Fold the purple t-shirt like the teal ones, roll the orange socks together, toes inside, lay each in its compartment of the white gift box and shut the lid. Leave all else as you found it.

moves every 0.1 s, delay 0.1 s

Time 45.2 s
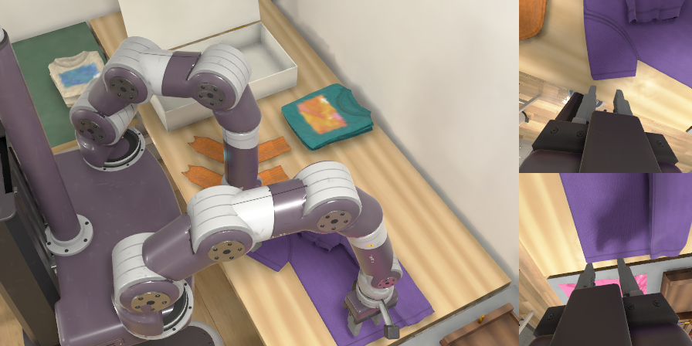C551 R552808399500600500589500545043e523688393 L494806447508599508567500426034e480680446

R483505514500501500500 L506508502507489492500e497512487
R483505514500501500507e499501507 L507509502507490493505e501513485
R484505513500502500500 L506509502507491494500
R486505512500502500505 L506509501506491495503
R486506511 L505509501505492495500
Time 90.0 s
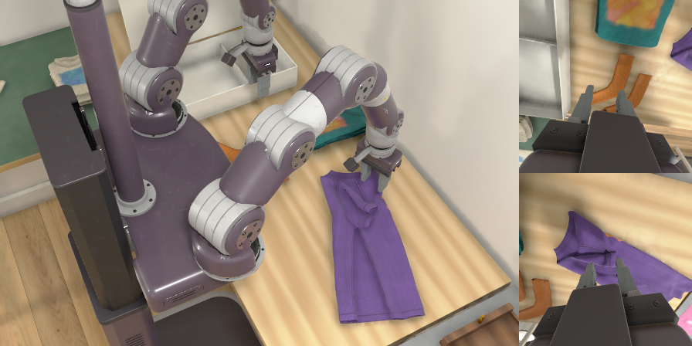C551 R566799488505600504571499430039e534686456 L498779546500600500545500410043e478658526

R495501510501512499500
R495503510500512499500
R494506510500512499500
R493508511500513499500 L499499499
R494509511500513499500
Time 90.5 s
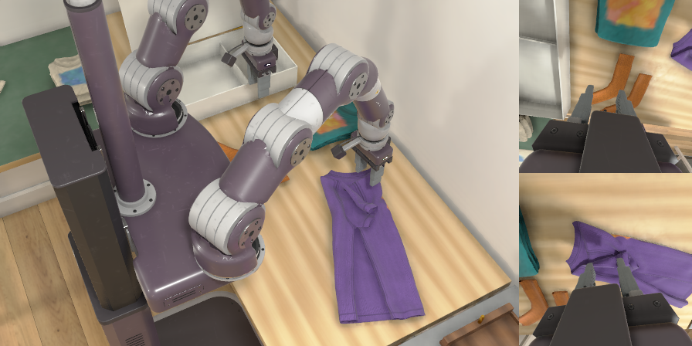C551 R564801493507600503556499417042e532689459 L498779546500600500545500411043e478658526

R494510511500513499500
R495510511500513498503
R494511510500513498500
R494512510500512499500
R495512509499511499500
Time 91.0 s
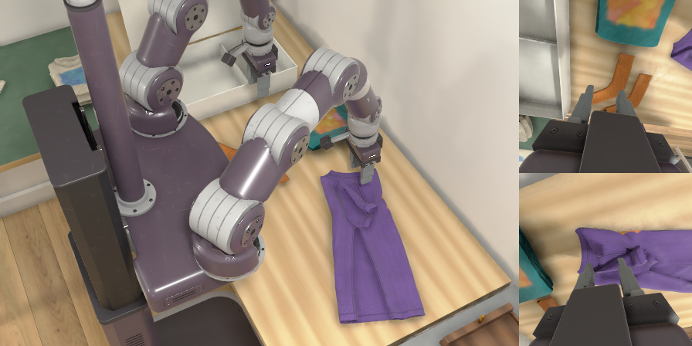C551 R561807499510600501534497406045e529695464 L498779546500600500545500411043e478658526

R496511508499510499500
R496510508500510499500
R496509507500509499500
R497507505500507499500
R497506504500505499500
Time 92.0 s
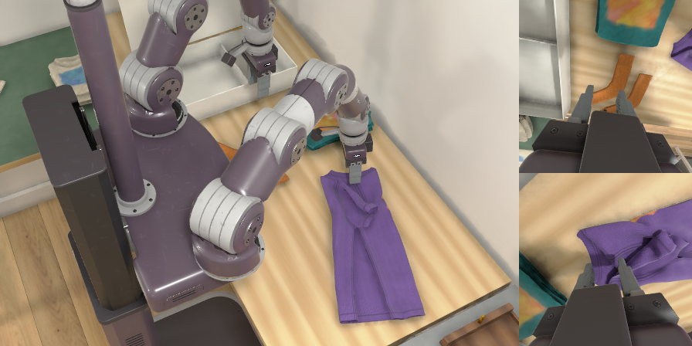C551 R558816506511599496509495401045e527707470 L498779546500600500545500411043e478658526

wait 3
R500499498 L500499498
L501498498
R500499498
hold
hold
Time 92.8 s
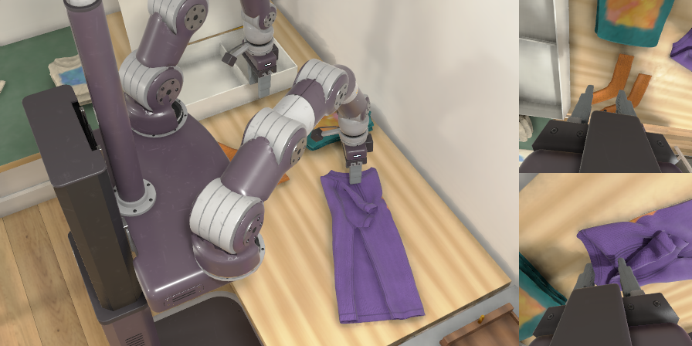C551 R558816506511599496509495401045e527707470 L498779545500600500545500410043e478658526

hold
R500501499
R500504498
R499507498
R499509499
R499509499
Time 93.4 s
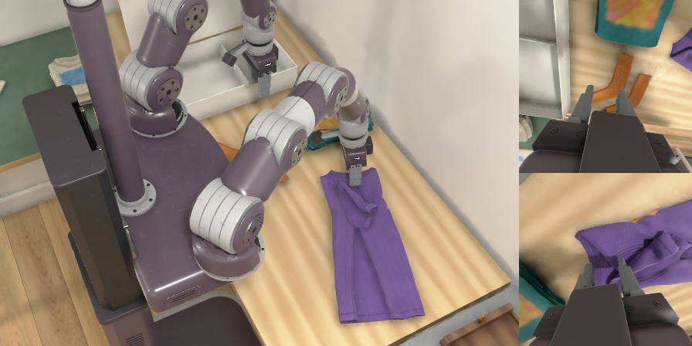C551 R558818506511599495509494401045e527708470 L498779546500600500545500411043e478658526

R500508499
R500506499
R500504499
R499503499
R499503499
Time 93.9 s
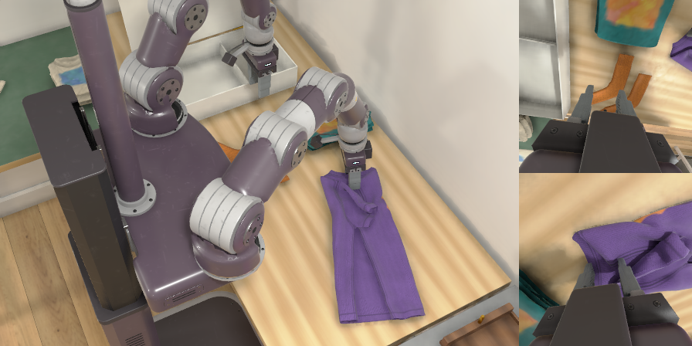C551 R558822506511599495509494401045e527712470 L498779546500600500545500411043e478658526

R499502499
R500501499
hold
hold
R500501497500500500495
R500501496500500500490
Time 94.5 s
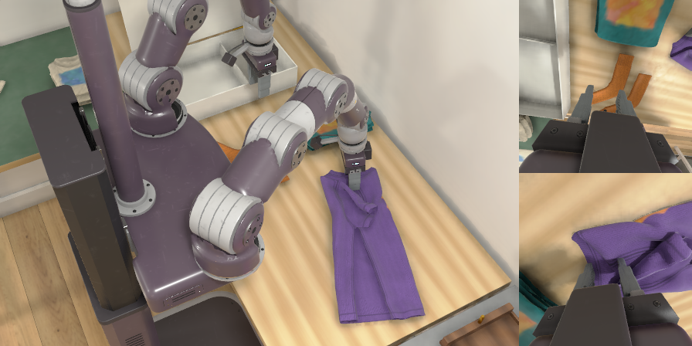C551 R558823506511599496509495401045e527713470 L498779545500600500545500411043e478658526

R499501496
R499501496500500500494
R499501495
R500501495500500500495
R500501495
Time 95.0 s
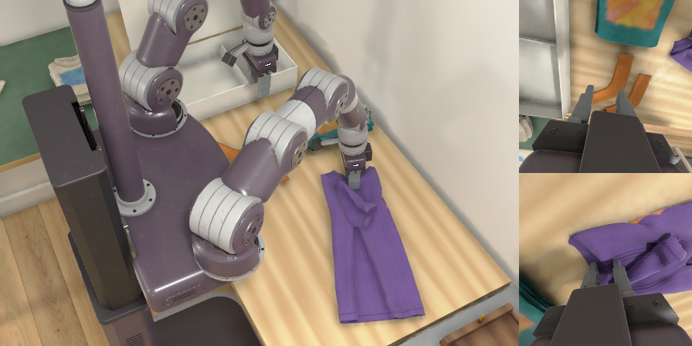C551 R558823505511599496509495400024e528712470 L498779546500600500545500411043e478658526

R500501495500500500495
R499501495
R499501496500500500495
R500501496
R500501495500500500493
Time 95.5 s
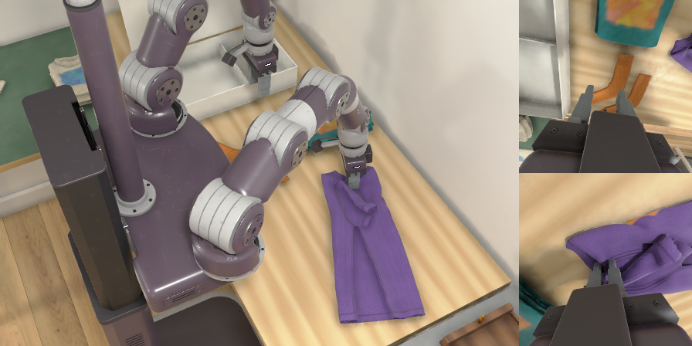C551 R558823504511599496509495400014e528711470 L498779545500600500545500411043e478658526

R500501493500500500493
R500502492
hold
hold
hold
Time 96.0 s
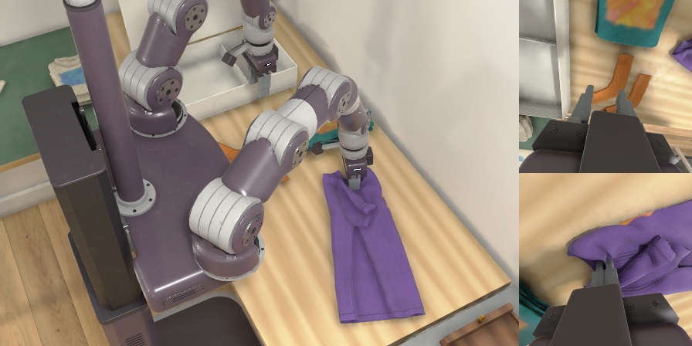C551 R558823502511599496509495400005e528710469 L498779546500600500545500411043e478658526

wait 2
R499495497500500500500
R499489496501500500500
R500486497502500500500
R500486497502500500495 L499499498
R500486497
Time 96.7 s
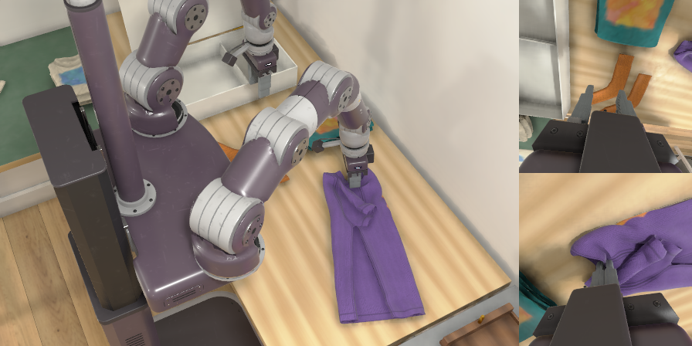C551 R558819501511599498509497400004e528706468 L498779545500600500545500410043e478658526

R500486497502500500500
R500486496
R499486495501500500500
R500486496501499500500
R500487495501499500500
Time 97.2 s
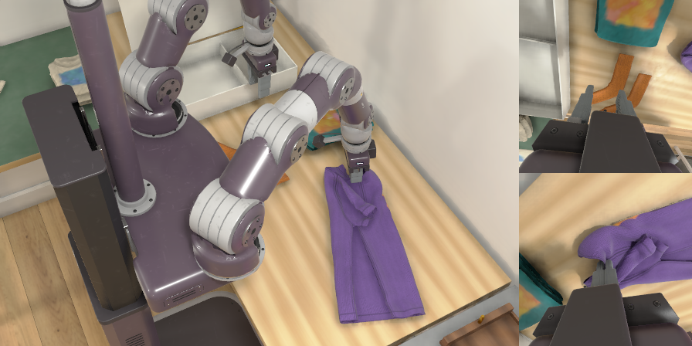C551 R558811499511599501509500400003e528699466 L498779545500600500545500411043e478658526

R500487494501500500500
R500487493
R500487493501500499500
R500487493502500499500
R500488492502500499500
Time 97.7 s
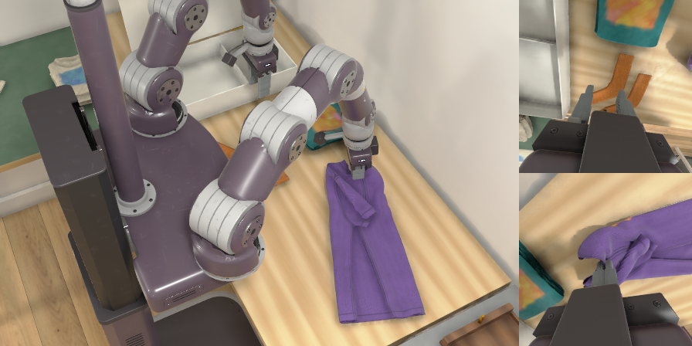C551 R559805497512599503510502400003e528692463 L498779545500600500545500411043e478658526

R500488492501500499500
R500488492
R500489491501500499500
R500489490501500498500
R501489490501500498500
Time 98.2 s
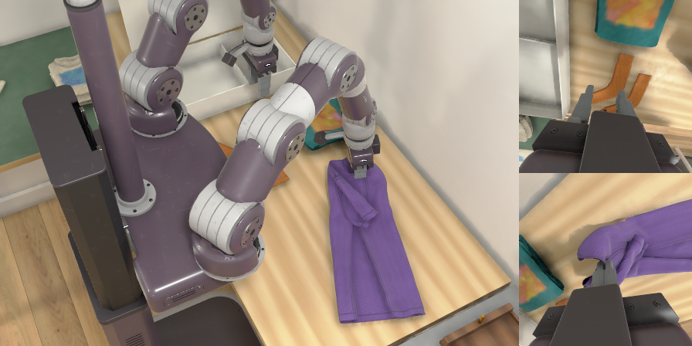C551 R559799492514599506510504401003e527684459 L498779545500600500545500411043e478658526

R501489490500500498500
R500490490500500498500
R500490489501500497500
R501490488501500497500
R501491488
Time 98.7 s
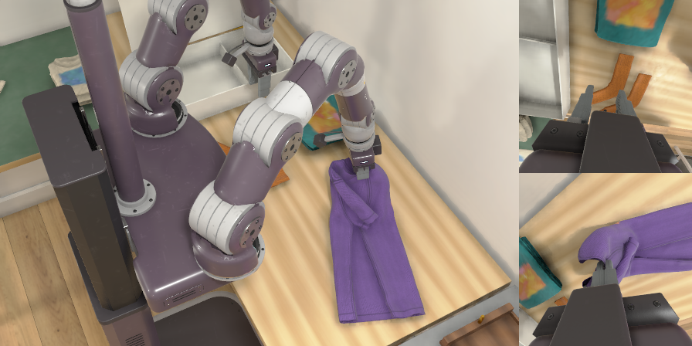C551 R559794488518598507510505401003e526679456 L498779545500600500545500411043e478658526

R501492488500500498500
R501492488500500497500
R500492488501500496500
R500492488501500497500
R500492487501500497500
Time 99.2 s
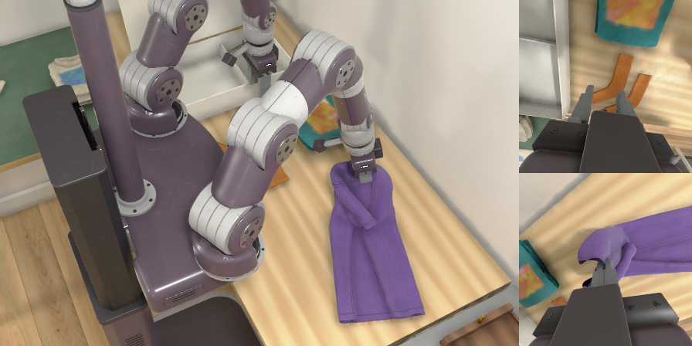C551 R560790482523597508510506401003e524675451 L498779545500600500545500411043e478658526

R500493486500500497500
R501494487500500496500e496495491
R501495487501500496500
R500495486501500496500
R500494486501500497500
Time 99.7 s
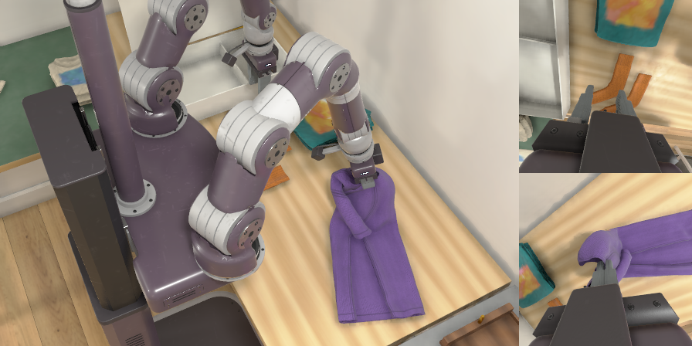C551 R561787475529595510511507401003e522672446 L498779545500600500545500411043e478658526

R500495486502499497500
R501496485502499496500
R501497485503499496500
R500497486503499496500
R500498486504499496500
